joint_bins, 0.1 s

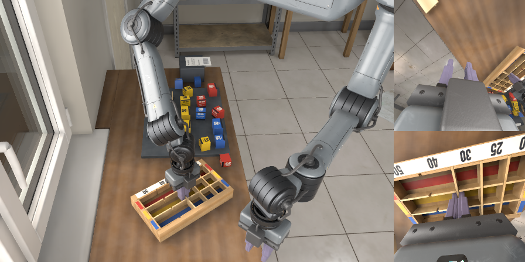R joints 41 19 -95 68 -49 -33 52, 352 -105 38, 0 0 -100, -97 24 0, 3. L joints 5 -2 1 92 -21 -97 20, 460 213 204, 0 0 -100, 0 -100 0, 30. Torso joints 622. Base. Camera 895 374 946, -59 -46 -66, -63 78 1

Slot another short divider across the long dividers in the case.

128 128 128 128 128 128 128 36 128 128 128 128 128 128 128 82 128 128 128 128
